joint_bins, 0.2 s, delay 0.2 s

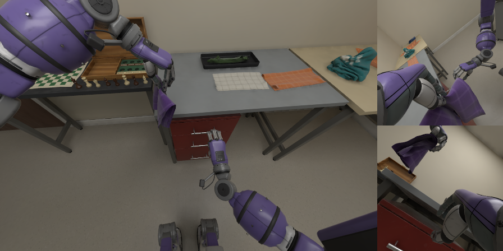R joints 15 27 -38 101 -103 -45 119, 449 -129 742, 84 1 -54, 54 0 84, 39, tips 15 20 124, 21 73 125, 4 74 125, -12 74 122. L joints 109 34 -68 87 106 -78 -43, 523 48 992, 0 0 -100, 7 100 0, 0, tips 15 -38 125, 23 -51 126, 5 -51 126, -13 -47 122. Torso joints 392. Base. Head -5 55. Camera 171 -6 1261, 57 -5 -82, -9 -100 0

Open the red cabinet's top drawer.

145 121 120 93 119 121 151 86 128 128 128 128 127 128 128 128 128 128 128 128 128 128 128 128 128 128 128 0 128 128 128 128 128 128 128 128 128 128 128 128 128 128 128 128 128 128
